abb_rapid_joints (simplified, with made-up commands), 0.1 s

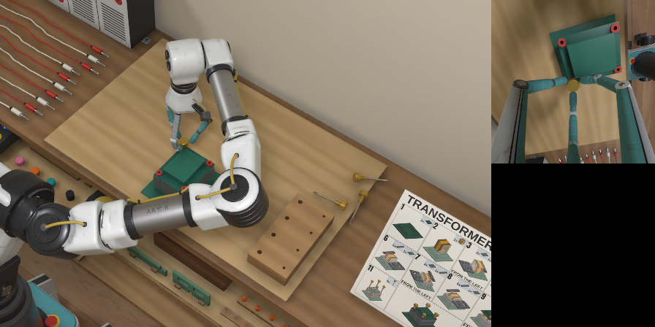R joints 133 52 -102 104 -71 96 95, 523 -188 923, -1 0 -100, -73 69 1, 28, tips 0 -20 199, 18 11 199, -18 10 199. Torso joints 166. Base. Camera -334 -905 2343, 51 31 -80, 59 -80 6
MoveAbsJ [132.9,51.5,-101.8,104.3,-70.5,96.0,95.2], v10, fine, tool0;
g_MoveTo 28.2;
Set_thumb [0.0,-19.8,199.0];
Set_index [18.0,11.1,199.1];
Set_middle [-17.8,10.3,199.3];
Set_torso [165.5];
Set_base [0.0,0.0,0.0];

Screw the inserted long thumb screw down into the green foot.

MoveAbsJ [130.9,51.9,-98.9,104.6,-71.7,97.3,61.3], v150, fine, tool0;
g_MoveTo 37.0;
Set_thumb [0.0,-25.4,199.0];
Set_index [21.5,12.5,199.0];
Set_middle [-21.1,12.8,199.3];
Set_base [-0.1,0.0,0.0];
